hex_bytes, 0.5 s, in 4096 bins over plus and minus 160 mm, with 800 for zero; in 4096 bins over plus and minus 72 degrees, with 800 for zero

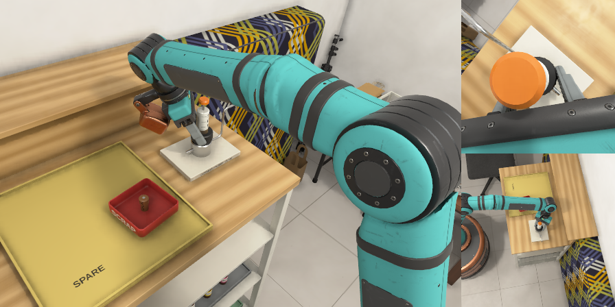R -22 562 721, 48 88 4, 11 -2 -99, 54. Camera 1438, 6 65 75, 100 -10 0

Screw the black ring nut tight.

81B7FD8115C1804C0598D
